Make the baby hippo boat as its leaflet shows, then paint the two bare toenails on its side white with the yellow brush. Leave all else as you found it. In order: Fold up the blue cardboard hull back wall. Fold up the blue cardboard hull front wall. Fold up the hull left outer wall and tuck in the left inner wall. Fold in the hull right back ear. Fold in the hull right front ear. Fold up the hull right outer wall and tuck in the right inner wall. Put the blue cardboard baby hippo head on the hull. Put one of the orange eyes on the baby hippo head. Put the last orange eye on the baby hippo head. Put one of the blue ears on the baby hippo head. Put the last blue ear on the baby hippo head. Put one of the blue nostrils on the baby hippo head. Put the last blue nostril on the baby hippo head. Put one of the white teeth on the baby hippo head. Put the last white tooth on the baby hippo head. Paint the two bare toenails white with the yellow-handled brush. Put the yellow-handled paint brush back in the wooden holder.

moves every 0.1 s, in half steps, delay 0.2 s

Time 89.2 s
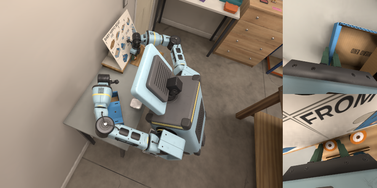C560 R513751485500600500546500589045e590698484 L460749381500600500530500405009e471693304

R500498500500500500496 L452500513501450502500
R500480500 L456500507500450500500
R501458498 L460500504502450499500
R514436482499500502500 L463498499502450499500
R523412461495500505500 L467498494500448500500
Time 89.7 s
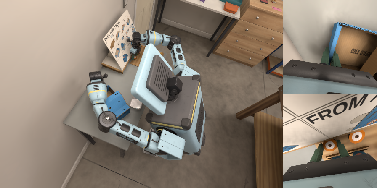C560 R513749485500600500546500589045e590697484 L447749384500600499571499430009e474694312

R509410430488502511500 L475498490500448502500
R490440430487502514500 L484500494500462500500
R490474463 L491500498500482500500
hold
hold
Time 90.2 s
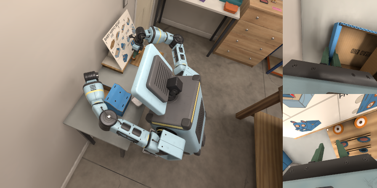C560 R514731472492599493547510588040e593694484 L440749383500600499594500465009e475694315

L500500500
R501502502500500500475 L498500501500498500500
R498516525505500495500 L487500499500482500500
R497534552510498489500 L472498497500460500500
R495544559510498489500 L471498493500448500500
